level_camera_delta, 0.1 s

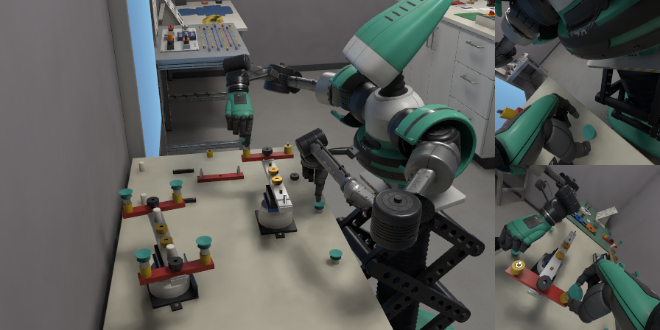R -19 589 1359, -1 100 -4, 9 -4 -100, 9, tips 16 29 124, 16 62 125, 6 45 62, -10 42 56, -22 42 51. L 185 718 1285, 0 100 0, -25 0 -97, 31, tips 15 -15 125, 15 -78 125, 6 -44 74, -10 -40 66, -21 -39 59. Base. Camera 786, -1 44 90, 100 3 0

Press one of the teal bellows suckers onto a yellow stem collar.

R500500500501499499491t504532487i506470485m500500500r500500500l501499501 L499500500500500500501t500500500m500500500r500500500l501500500 B500500500
